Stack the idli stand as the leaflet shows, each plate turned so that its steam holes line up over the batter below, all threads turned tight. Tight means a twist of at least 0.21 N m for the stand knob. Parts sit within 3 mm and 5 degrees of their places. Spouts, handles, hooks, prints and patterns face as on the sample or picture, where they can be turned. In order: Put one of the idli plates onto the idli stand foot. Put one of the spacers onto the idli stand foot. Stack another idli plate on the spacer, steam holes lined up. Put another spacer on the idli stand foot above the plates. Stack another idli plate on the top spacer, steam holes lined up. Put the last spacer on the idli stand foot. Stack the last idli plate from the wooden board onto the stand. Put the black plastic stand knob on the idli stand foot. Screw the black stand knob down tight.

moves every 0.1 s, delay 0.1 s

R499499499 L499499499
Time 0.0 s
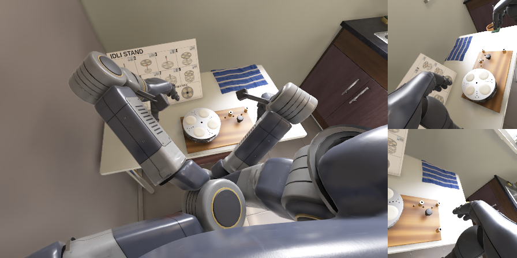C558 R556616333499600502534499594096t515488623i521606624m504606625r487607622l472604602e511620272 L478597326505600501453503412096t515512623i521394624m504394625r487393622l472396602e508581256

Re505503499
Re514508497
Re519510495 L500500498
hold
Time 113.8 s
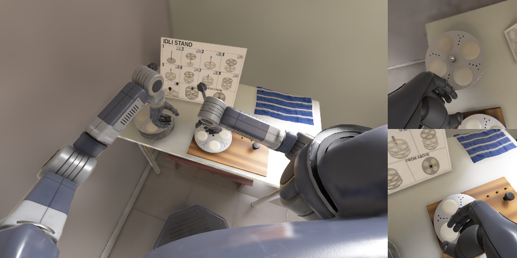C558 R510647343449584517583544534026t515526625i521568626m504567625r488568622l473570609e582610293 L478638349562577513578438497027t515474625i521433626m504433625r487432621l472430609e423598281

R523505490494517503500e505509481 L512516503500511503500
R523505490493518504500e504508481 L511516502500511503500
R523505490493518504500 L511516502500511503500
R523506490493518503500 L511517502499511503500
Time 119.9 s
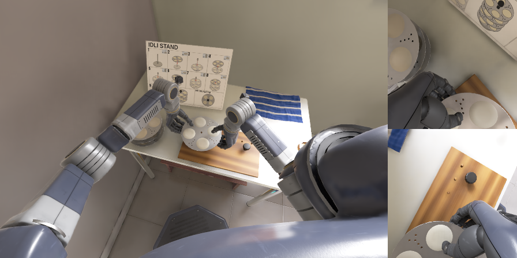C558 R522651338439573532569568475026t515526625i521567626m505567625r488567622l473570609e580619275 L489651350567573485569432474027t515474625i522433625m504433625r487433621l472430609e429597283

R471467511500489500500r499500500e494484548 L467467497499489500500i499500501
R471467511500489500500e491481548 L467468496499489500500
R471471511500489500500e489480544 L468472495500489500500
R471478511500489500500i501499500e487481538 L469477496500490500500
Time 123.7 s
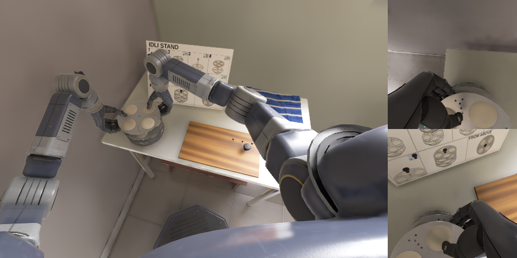C558 R456639361435573479568568528026t515526625i521567625m505567625r487568622l473570609e537590323 L424639347559573534566431531027t515474625i520433625m504433625r488432622l472430609e403603263

R502503499 L502503499
R502504500r501500499 L501505499
R501505500 L501506499i500501500
R500507499499500500500 L501506499499500500500
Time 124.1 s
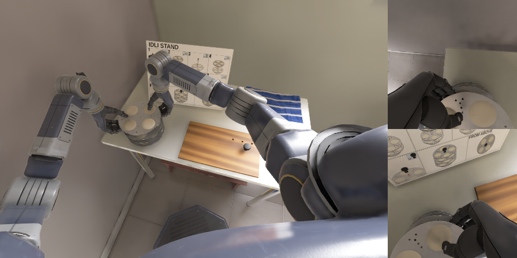C558 R456641362435573479568568528026t515526625i521568626m505567625r488568621l473570609e537591322 L424641347559573534566432531027t515474625i521432625m504433625r488432621l472430609e404603262

R501507499i501498499 L501506498
R501506499499499500500r500499500 L501505499499499500500
R501505499 L500505498
R502503500 L499503498r500500501
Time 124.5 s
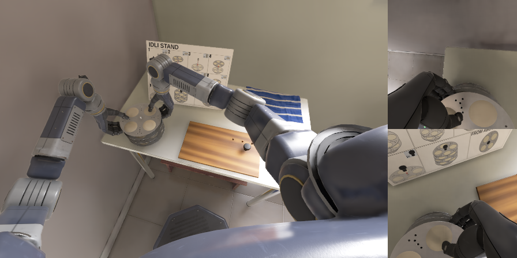C558 R456644362436573477567568528026t515526625i522567625m505567625r488568621l473570609e536591322 L424644347559573534566432533027t515474625i521433625m504433625r488432621l472430609e405604262

R504501501i499501500 L497501497
R510500503r500501501e506497503 L492500495
R515500505 L487500493e493498496
R513499505 L488499493i500499500
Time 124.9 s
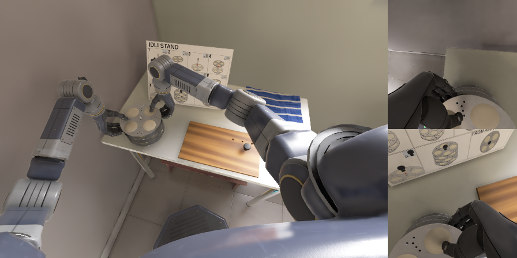C558 R459645363436573477568568528026t515526625i521567625m505567625r488568622l473570609e539591323 L421644346559573534566432533026t515474625i521433625m504433625r488432622l472430609e403604260

R509499503 L492498495
hold
hold
hold
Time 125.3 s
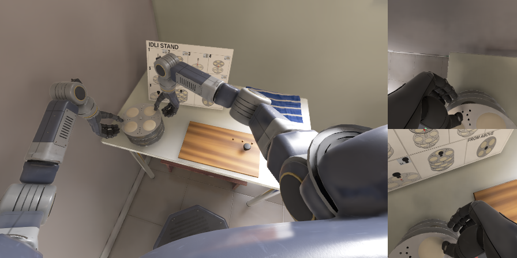C558 R461645364436573477567568528026t515526625i521567625m505567625r488568622l473570609e540591323 L418644344559573534566432533027t515474625i521432625m504433625r488432622l472430609e402604259

R506497501t500492500i500508500m499508500r500508500l500508500 L500498496500498500500
R511494503501498500500t500490500i500510500m499510500r500509500l500510500 L500495491501495499500
R517493502502494501500 L499492483502491499500
R521494500503490501500m500504500 L499489476503488498500
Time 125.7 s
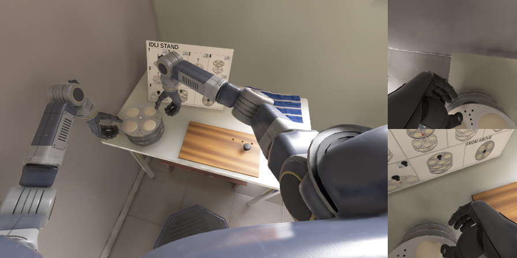C558 R466643365436573475566568532043t515518625i521576625m504576626r488577622l473579609e544591322 L418642341557572539562431537027t515474625i521432625m504433625r488432622l472430609e402607255

R523498496505487501500 L499488473504486497500
R522501493507484502500 L499488473504485497500
R522503492507482502500 L498488473503485498500e505514476
R521503492507482502500 L498487473503485497500
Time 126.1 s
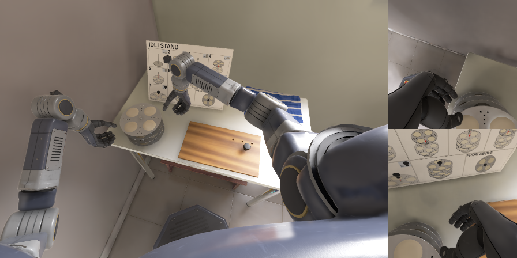C558 R475643363441574468555566552046t515516625i521577625m504577626r488577622l473580609e555595320 L416637330549567555550426545027t515474625i521432625m504433625r488432622l472430609e404614244

R521503491507482502500 L499487473503485497500
R521503491507482502500e525505490 L499488474503486497500
R521503491506482502500 L499490477503488498500
R522503491506482501500 L499492481503490498500
